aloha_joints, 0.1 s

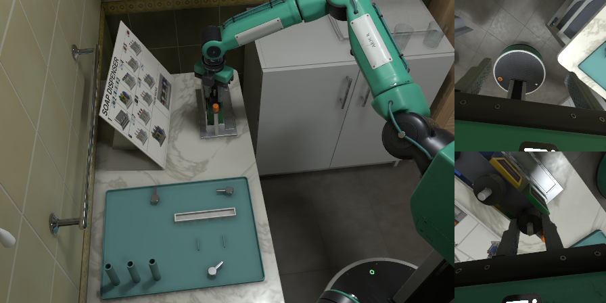R joints 40 117 -69 88 113 -66 123, 261 -804 158, 0 0 -100, -46 89 0, 33. L joints 104 13 -80 83 -78 104 -107, 578 -17 360, 0 0 -100, 0 -100 0, 110. Torso joints 638. Base. Camera 793 47 1175, -34 -50 -79, -83 56 0
[1.811, 0.230, -1.396, 1.457, -1.358, 1.820, -1.866, 1.00, 0.693, 2.043, -1.205, 1.534, 1.980, -1.157, 2.140, 0.30, 0.638, 0.000, 0.000, 0.000]

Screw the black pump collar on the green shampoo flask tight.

[1.811, 0.230, -1.396, 1.457, -1.358, 1.820, -1.866, 1.00, 0.692, 2.041, -1.204, 1.535, 1.980, -1.158, 2.141, 0.43, 0.638, 0.000, 0.000, 0.000]
